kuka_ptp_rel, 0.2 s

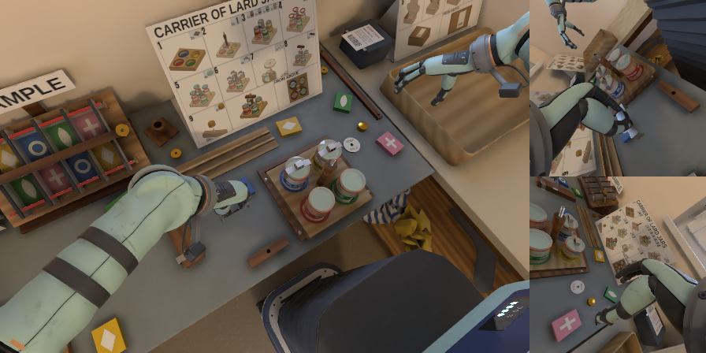R joints 18 56 6 123 102 -103 32, 423 -304 211, 0 0 -100, 82 57 0, 68, tips 13 -1 104, 18 79 106, 3 80 105. L joints 70 69 -78 112 120 -50 -30, 415 152 132, 1 0 -100, -4 100 0, 7, tips 13 -25 104, 13 -53 105, 5 -37 56. Torso joints 280. Base. Camera 255 210 656, 33 -25 -91, -51 -86 6

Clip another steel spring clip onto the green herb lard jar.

R: PTP_REL {A1 -0.13, A2 -0.22, A3 -0.09, A4 -0.07, A5 -0.25, A6 0.05, A7 -0.18}
R: GRIP(68.4)
L: PTP_REL {A1 4.38, A2 -4.79, A3 -1.46, A4 3.03, A5 -6.99, A6 1.14, A7 12.02}
L: GRIP(0.0)
L: SET_thumb({thumb_x 1.9, thumb_y -8.5, thumb_z -2.7})
L: SET_index({index_x 1.7, index_y 8.8, index_z -2.4})
L: SET_middle({middle_x 1.0, middle_y 0.3, middle_z -1.4})
SET_torso({t1 1.3})
